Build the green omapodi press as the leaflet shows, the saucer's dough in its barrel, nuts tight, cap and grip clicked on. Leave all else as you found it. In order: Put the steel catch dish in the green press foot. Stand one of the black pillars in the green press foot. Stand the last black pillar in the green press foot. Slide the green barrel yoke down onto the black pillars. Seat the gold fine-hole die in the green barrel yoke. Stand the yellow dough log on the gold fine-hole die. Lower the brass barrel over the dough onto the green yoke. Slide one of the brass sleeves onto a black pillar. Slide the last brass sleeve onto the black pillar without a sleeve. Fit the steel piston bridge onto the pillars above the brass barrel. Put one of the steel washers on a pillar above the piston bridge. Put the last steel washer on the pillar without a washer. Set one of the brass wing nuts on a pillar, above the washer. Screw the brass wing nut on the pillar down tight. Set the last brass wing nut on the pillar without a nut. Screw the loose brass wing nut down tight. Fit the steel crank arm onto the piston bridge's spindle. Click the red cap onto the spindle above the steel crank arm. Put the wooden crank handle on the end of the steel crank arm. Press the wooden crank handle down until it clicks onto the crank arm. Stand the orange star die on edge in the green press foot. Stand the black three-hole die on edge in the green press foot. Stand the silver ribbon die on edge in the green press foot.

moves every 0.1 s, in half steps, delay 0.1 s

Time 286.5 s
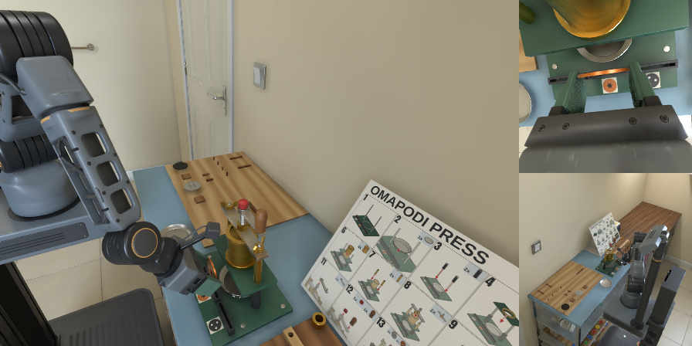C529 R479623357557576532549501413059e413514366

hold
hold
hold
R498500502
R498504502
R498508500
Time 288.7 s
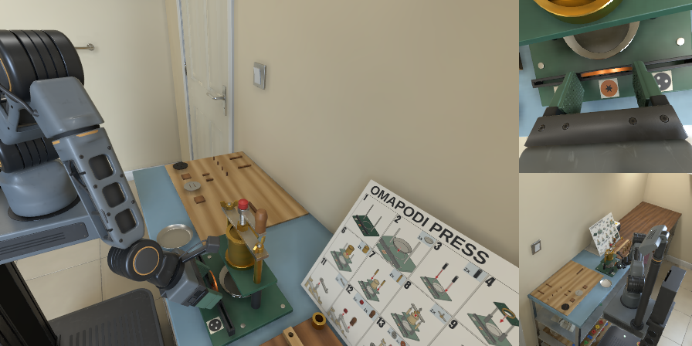C529 R479631357557576532548501412069e417519364

hold
hold
R489484495
R473462487500500500504
R462440498504502504500
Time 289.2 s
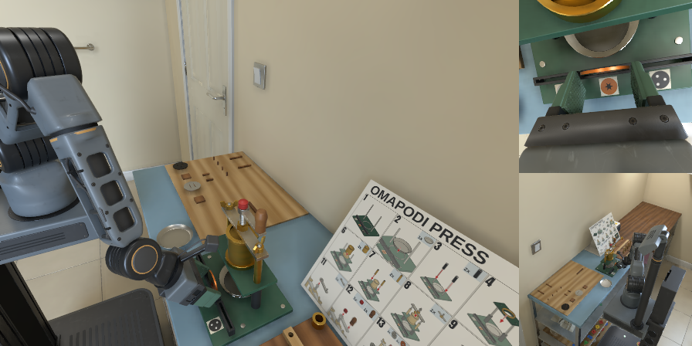C529 R477629357557576532548501412064e416518364

R464432524513508507500
R468450565525516514500
R466480604538522520500
R464502626543522528500
R463508632543522532500
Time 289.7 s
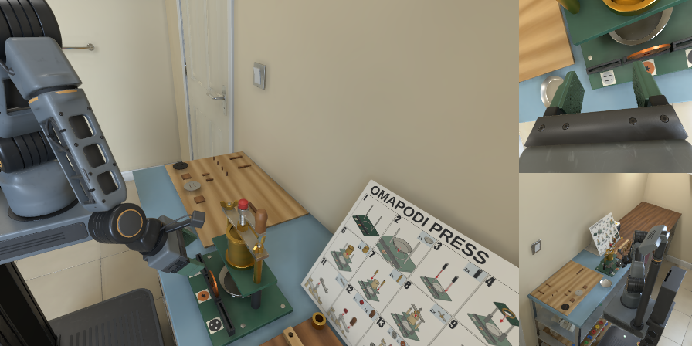C529 R468618371553575540535524410068e407507372

R461510637544520536500
R461508635540518538500
R461508633536514541500
R459508633534512543500
R459508633531512547500
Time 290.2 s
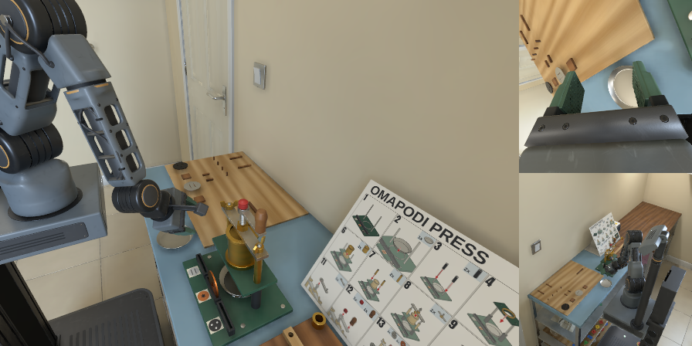C529 R457620405535573559506561421068e410504384

R459508631527510550500
R457508633523508552500
R457508633520508554500
R459508631514508555500
R459508631510508557500
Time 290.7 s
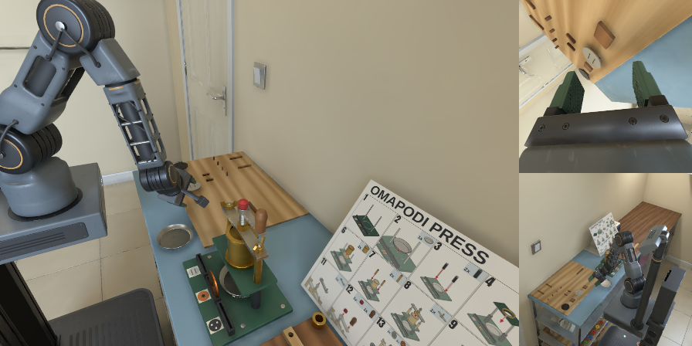C529 R446622439508570571468569436068e416506400

R459508631504510558500
R459508629500510558500
R459508629496512557500
R461508629492514557500
R461508629486518558500
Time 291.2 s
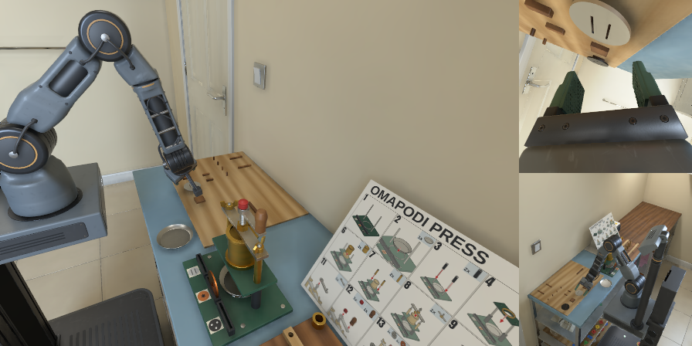C529 R434624472479567572432542440068e417511421

R461508629482520558500
R467512610483518548500
R476518583487512535500
R487516548492508521500
R494508521
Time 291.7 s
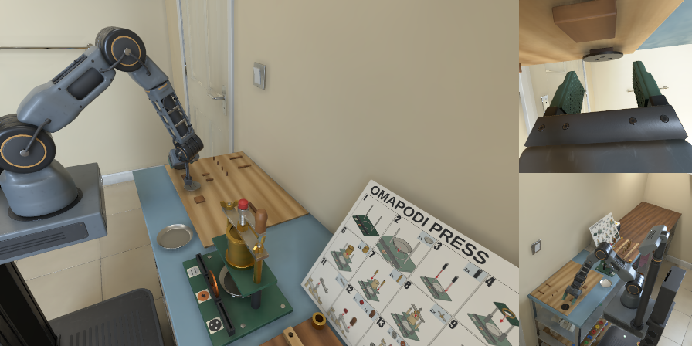C529 R425627499461564566415502448068e415520439

R499500506500502502500
hold
R502500500
R499508506
R491516515
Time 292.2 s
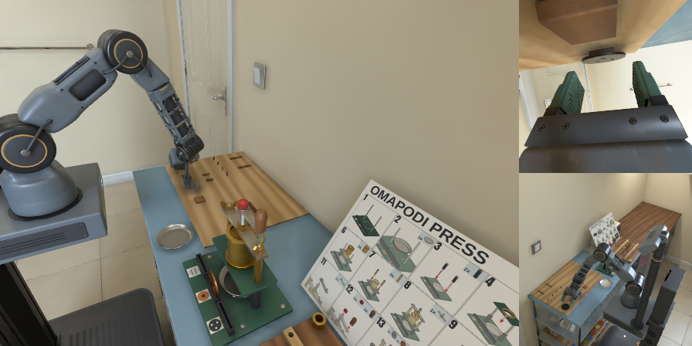C529 R425627500460563566414499449068e415521441

R486524523
R486524523500500500481
R492516517
hold
hold
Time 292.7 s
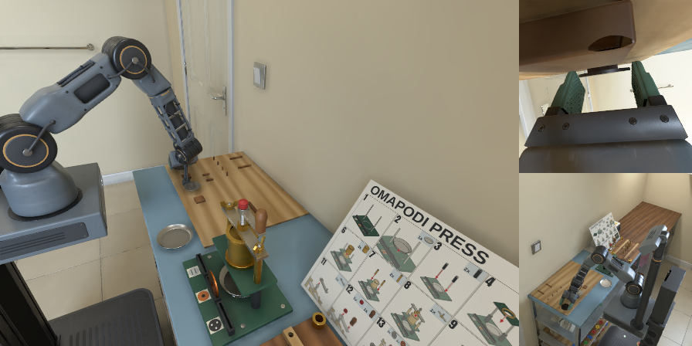C529 R422632505460563566414499449061e415525445

R500500500
R500500500
hold
R501482494502498498500
R505452485503498494500
R518442456508494483500
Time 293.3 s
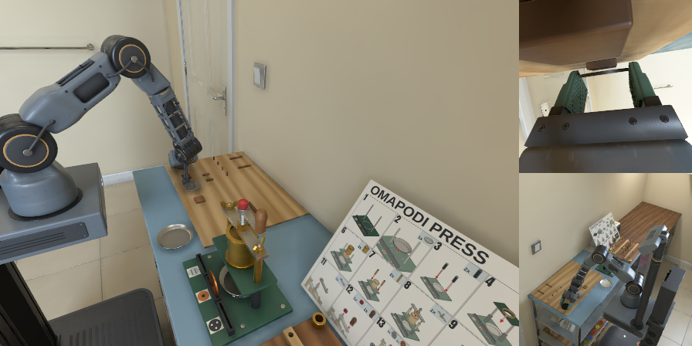C529 R422630504461563567414501448059e415525444

R532460416513488469500
R545478387516486456500
R548484379515486452500
R548484377511488451500
R550486376509490449500
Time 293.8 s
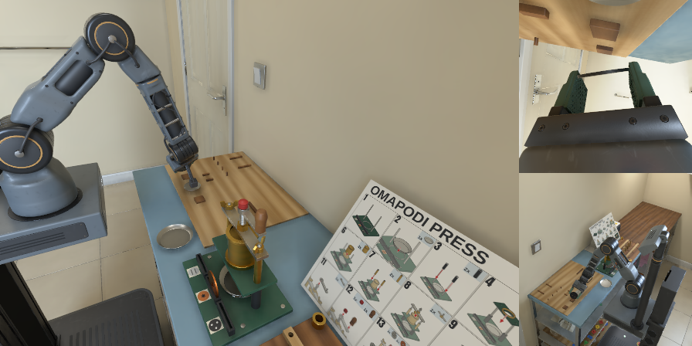C529 R432621480475565572425535443059e414513429

R550486374505490449500
R550486376501492450500
R550484374499494450500
R550484376495494450500
R552486374491494451500
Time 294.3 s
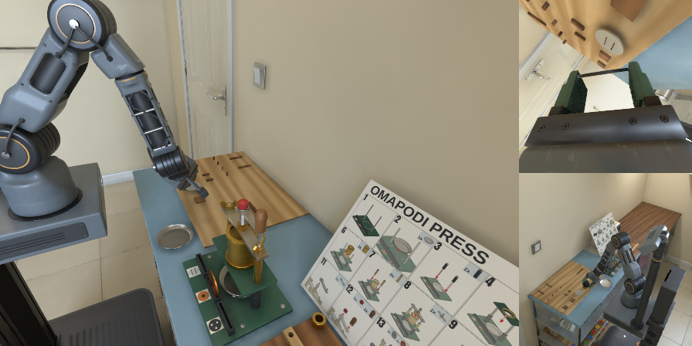C529 R445617448501568573453565441059e414505408

R550486374487496453500
R552486372483496453500
R552486372479496454500
R552486374478494456500
R550484372474492458500
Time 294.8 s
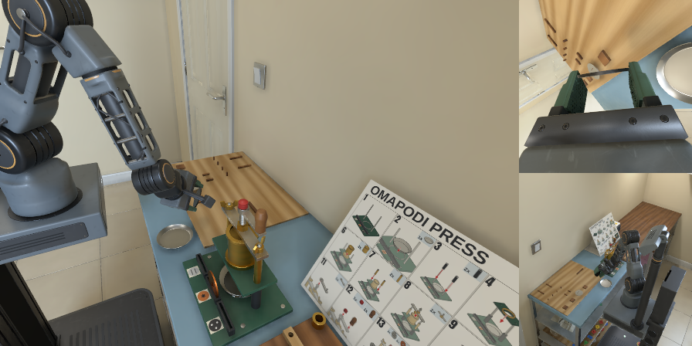C529 R459613416528571565485570430059e409502392

R549484370470490461500
R549486370468488463500
R551486370466484465500
R551486368465482467500
R547484371463482472500
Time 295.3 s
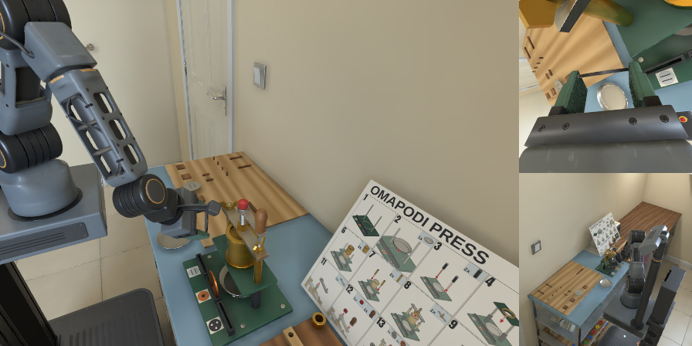C529 R472609383546573551515550414059e406503380

R548486373463480474500
R547488371461476474500
R547498371459474476500
R541526387464476480500
R533566410470482485500
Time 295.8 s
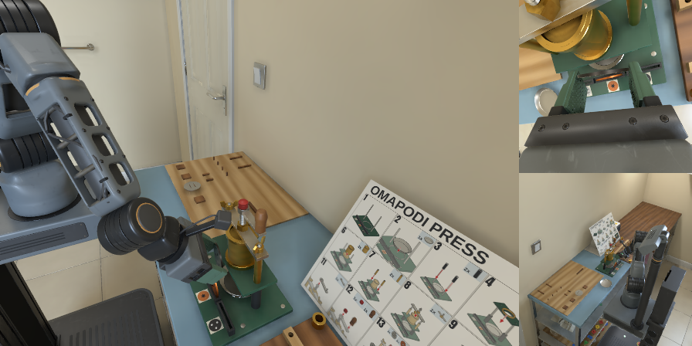C529 R484607351555576536541513410059e408508369

R522588443481488492500
R512584475
R504556496
R500526500
hold
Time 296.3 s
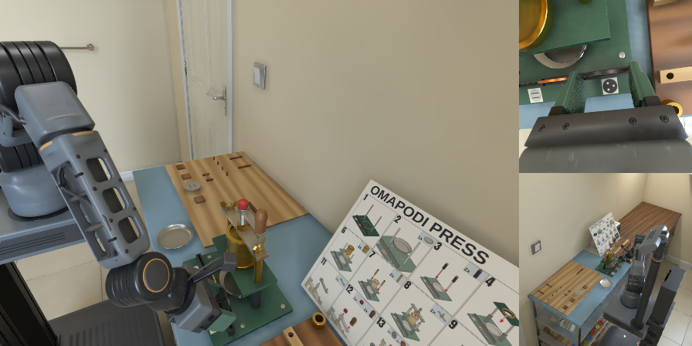C529 R488625341556576532548501412059e416522359

hold
hold
R500502502500500498500
R500506502
R500510500
R500510500
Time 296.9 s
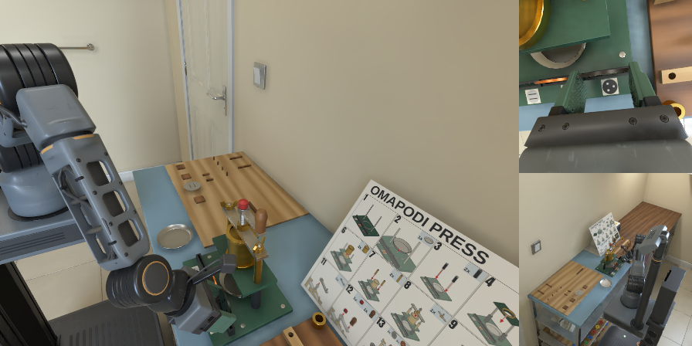C529 R488626341557576532548500412059e417523359

R500512500
R500512500
R500512500
R500510500
R500510500
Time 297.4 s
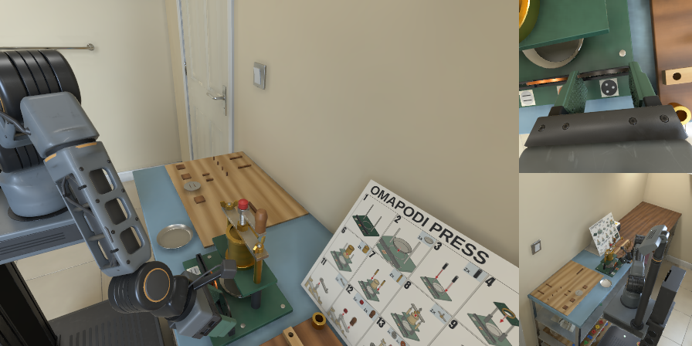C529 R488629341557576532548501412059e418525358

R500512500
hold
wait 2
R500500500500500500510
R500500500500500500505
hold
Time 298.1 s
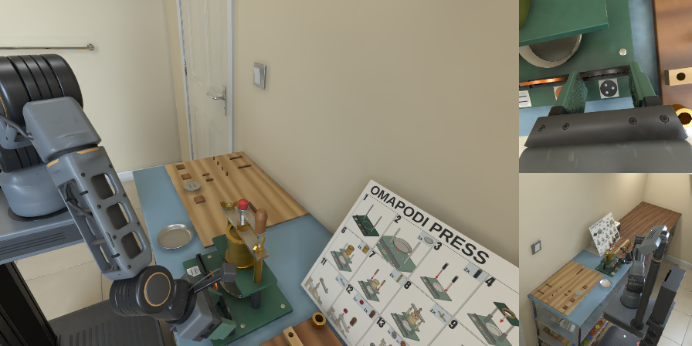C529 R488631341557576532548500412059e419526357

hold
hold
hold
R494492497
R477468488
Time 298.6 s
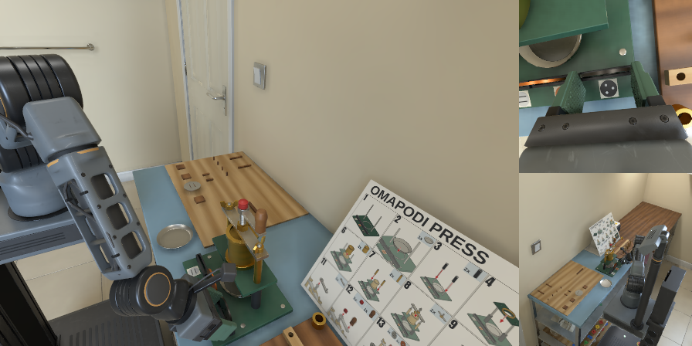C529 R488631341557576532548500412064e419526357

R468438483
R473408489502500500500
R479404508509506505504
R479430548525520514500
R476464583540532522500
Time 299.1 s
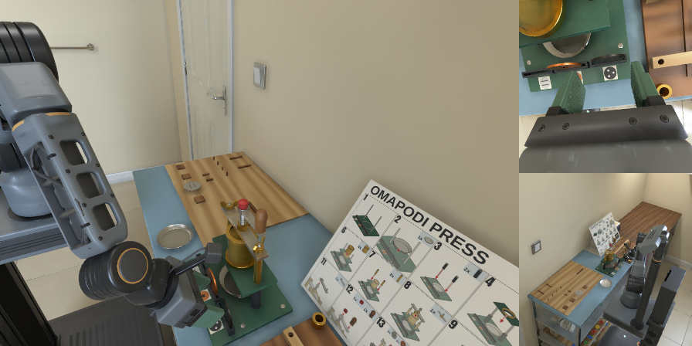C529 R482614339557576532547503412064e410515361

R476494601547538527500
R474510605549538529500
R471516607550538533500
R470514605548538535500
R471514607546538538500
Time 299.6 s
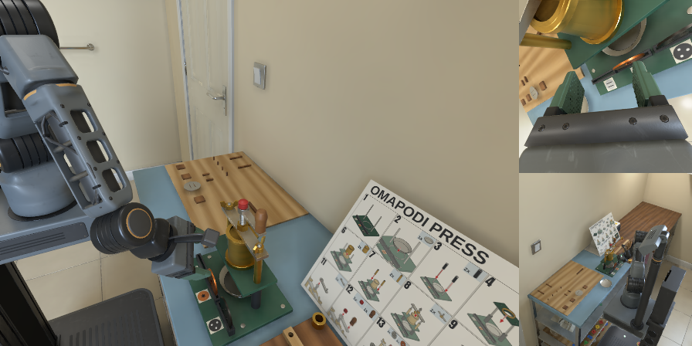C529 R475611363550574545511546412068e407507370

R471516609544536540500
R469516612542534542500
R467516614541532544500
R467516616539532546500
R468516618537530551500
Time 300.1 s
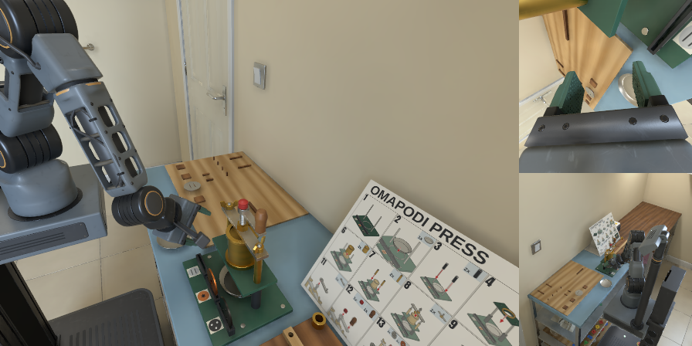C529 R466615392540571558463570439068e410505379

R466518620533530553500
R464518622532528555500
R462518626528526556500
R462518626524524556500
R463518628520522556500
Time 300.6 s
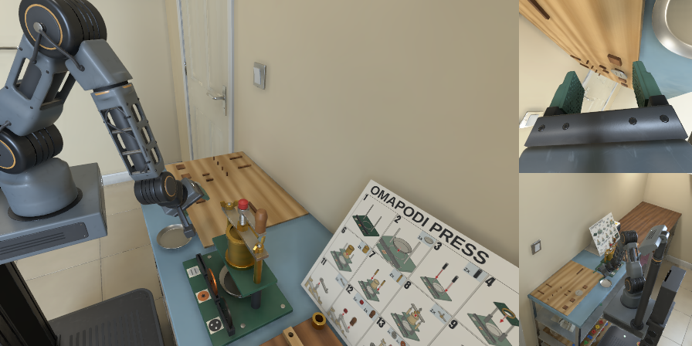C529 R457620423523568570420554474068e416507392

R462518626518522557500
R464518624514520555500
R467518612511518549500
R477522587508514535500
R485522556504510522500
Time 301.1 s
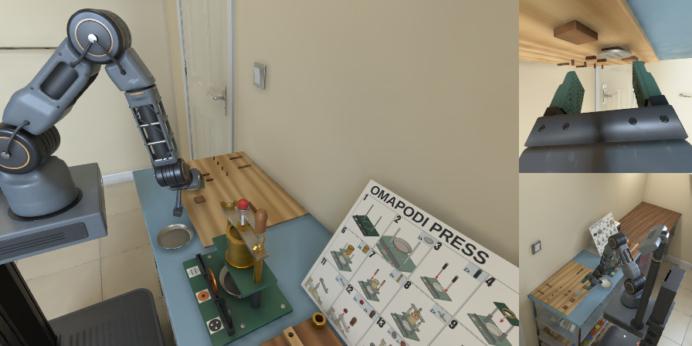C529 R446625455503565576401510496068e420512411

R495512527501504510500
hold
hold
hold
R501512512
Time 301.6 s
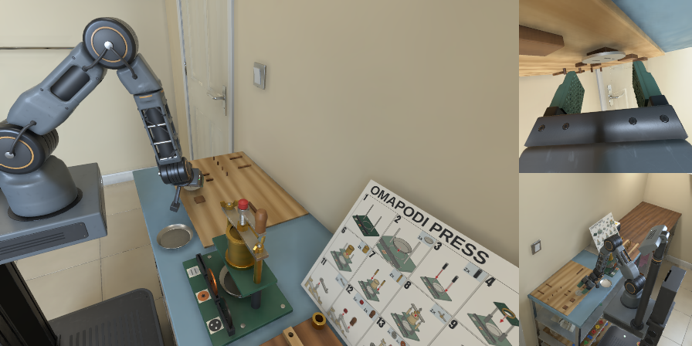C529 R444627462500564577400500500068e422514417

R500520524
R501524528
R500520524502500500481
R499512514
R500506504500500500500
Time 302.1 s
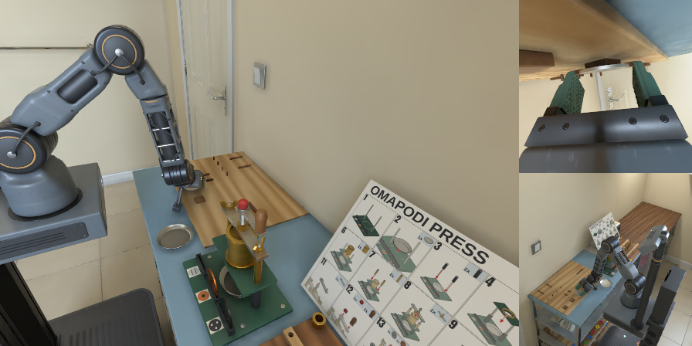C529 R444631467500564577400500500068e424518421

R500500500
hold
hold
R500494498
R501470492499498494500
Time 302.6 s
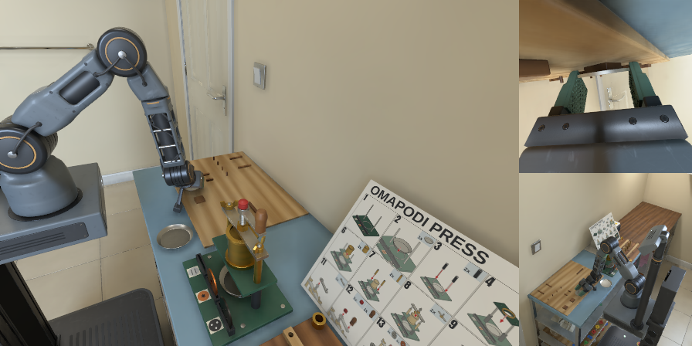C529 R444632468500564577400500500059e424519421

R506448479499494486500
R513456450495484466500
R519478426493476448500
R523494413488472439500
R525496411484470437500
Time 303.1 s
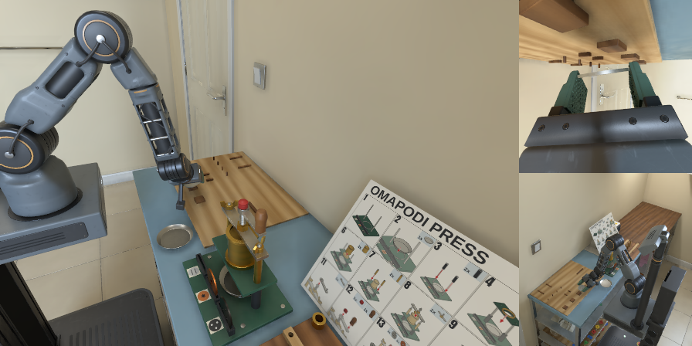C529 R447624459507565576403522490059e419511414

R525498409480470438500
R525498407478470438500
R525498407474472440500
R523498409470472443500
R525498407466470445500
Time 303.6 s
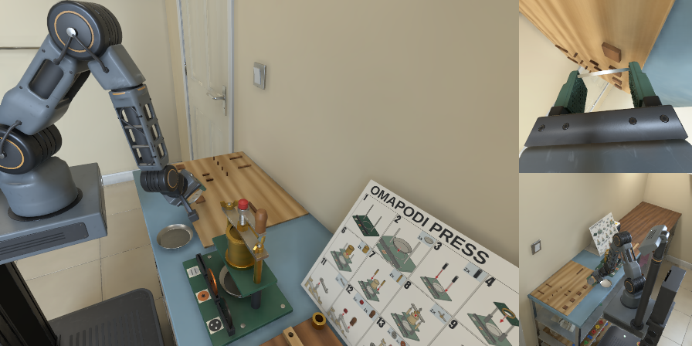C529 R454623435526568568435565460059e418508400

R525500405465468447500
R525500405461468450500
R525498405459468452500
R525496405457468454500
R524498403453466456500
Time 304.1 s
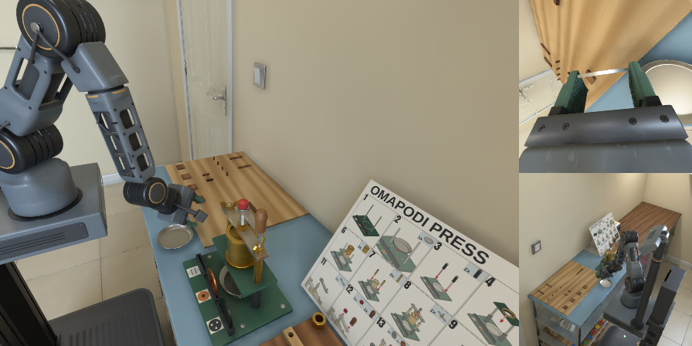C529 R459623414541571557479568430059e415507388

R525498405452464461500
R525498405450464463500
R523498405450462467500
R521500407449462471500
R518508422455468476500
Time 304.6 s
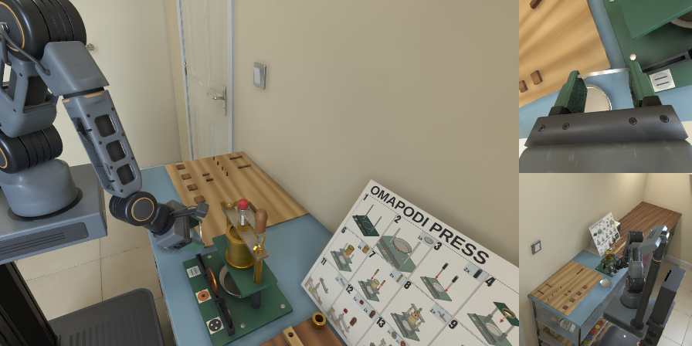C529 R466622386553575540529528409059e412507379

R514516442466476483500
R509514469481486492500
hold
R500500500
hold
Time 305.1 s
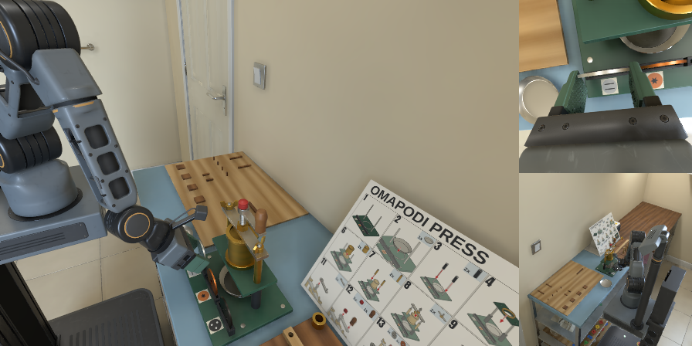C529 R470625373557576531548500412059e412509374

hold
R500502500
R500506502
R500510502
R500512500
R500512500
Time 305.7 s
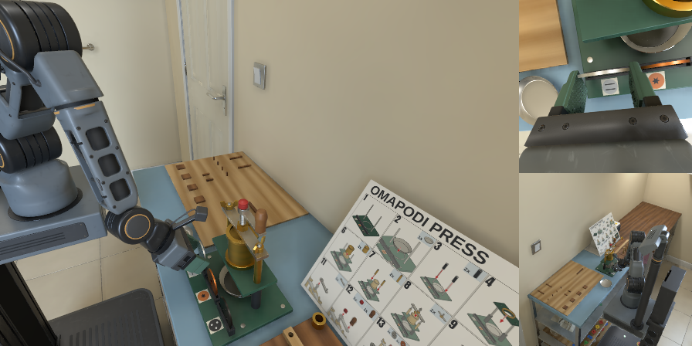C529 R470626374557576531548501412059e413510374

R500512500
R500512500
R500510500
R500510500
R500510500
